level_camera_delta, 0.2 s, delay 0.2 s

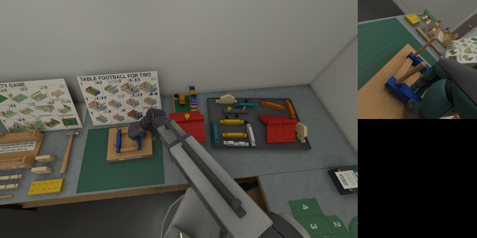R -214 818 370, -3 100 7, -99 -2 -15, 13, tips 15 34 122, 24 62 123, 7 62 123, -8 28 64, -17 31 56. Base. Head 29 59. Camera 895, 0 86 52, 100 0 0

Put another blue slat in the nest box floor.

R502505499500500500487t501513495i499495499m499491497r500500499l501500501 B500500500 E499500
